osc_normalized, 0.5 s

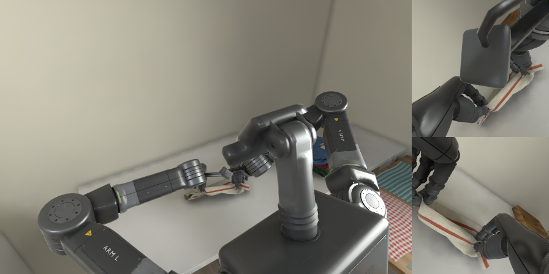R 470 -169 42, 8 -3 -100, 95 -30 9, 0, tips 15 41 125, 22 51 126, 4 50 125, -12 47 122, -28 49 109. L 502 -31 81, 15 -10 -98, -81 56 -18, 0, tips 16 -37 125, 23 -50 126, 8 -50 126, -12 -47 122, -27 -48 109. Base. Camera -58 285 675, 73 -45 -51, -55 -84 -5

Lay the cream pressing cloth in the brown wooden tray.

[-0.027, 0.011, -0.008, 0.005, 0.019, 0.028, 1.00, 0.000, 0.000, 0.000, 0.000, 0.000, 0.000, 0.000, 0.000, 0.000, 0.000, 0.000, 0.000, 0.000, 0.000, 0.000, 0.000, 0.000, 0.000, 0.000, 0.000, 0.000, 1.00, 0.000, 0.000, 0.000, 0.000, 0.000, 0.000, 0.000, 0.000, 0.000, 0.000, 0.000, 0.000, 0.000, 0.000, 0.000, 0.000, 0.000, 0.000]
